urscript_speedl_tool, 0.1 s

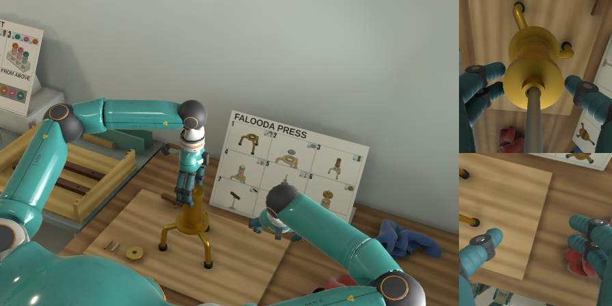R 154 945 970, 6 86 51, 99 0 -11, 70, tips 0 -44 146, 12 43 147, -12 43 147. L -56 943 1108, 1 100 0, 36 -1 93, 62, tips 0 40 145, 12 -39 146, -12 -39 146. Base. Camera 1160, 2 59 80, 100 -4 0

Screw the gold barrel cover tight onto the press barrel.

speedl(in_tool([0.000, 0.000, 0.000, 0.00, 0.00, 0.00]), a=5) # right
rq_move(113) # right
set_thumb([0.000, 0.000, 0.000]) # right
set_index([0.000, 0.000, 0.000]) # right
set_middle([0.000, 0.000, 0.000]) # right
speedl(in_tool([0.000, 0.000, 0.000, -0.03, 0.01, -1.92]), a=5) # left
rq_move(133) # left
set_thumb([0.000, -0.014, 0.000]) # left
set_index([0.000, 0.018, 0.000]) # left
set_middle([0.000, 0.015, 0.000]) # left
set_base([0.000, 0.000, 0.00])
